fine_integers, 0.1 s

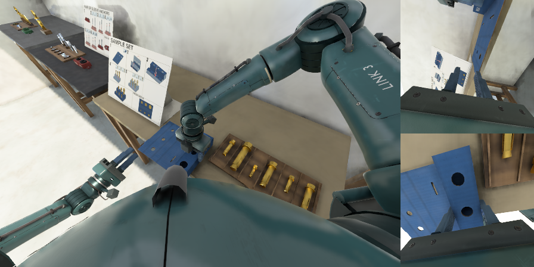R 387 -28 41, 0 1 -100, -68 -73 0, 54. L 428 208 35, 73 -68 0, 0 -1 -100, 34. Base. Head -9 52. Camera 104 -11 523, 62 -9 -78, -15 -99 0
38680,-2850,4075,-29154,11530,55,5410,42753,20786,3451,-7643,17328,-17403,3378,0,0,0,-1488,8997

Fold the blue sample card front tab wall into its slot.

38665,-2946,3781,-29174,11534,67,5033,44070,20556,735,-7670,17341,-17375,3378,-10,-3,0,-1463,8981
